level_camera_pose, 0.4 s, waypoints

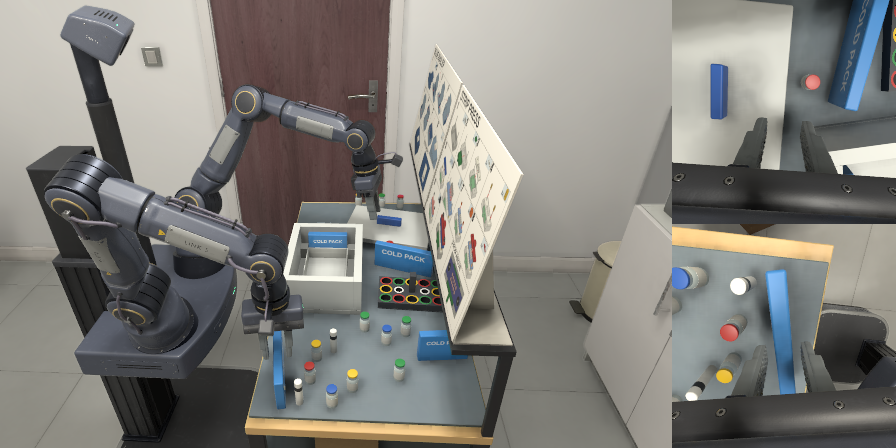R -128 689 646, 0 100 0, -99 0 -13, 34. L 98 649 1121, 20 98 -6, -28 -1 -96, 34. Base. Camera 774, -1 52 85, 100 2 0
R468672411500600500401500487034 L524662530520598494472499404034 B500500500

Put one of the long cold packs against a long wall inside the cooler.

R468672412 L540667537529595488462500407034
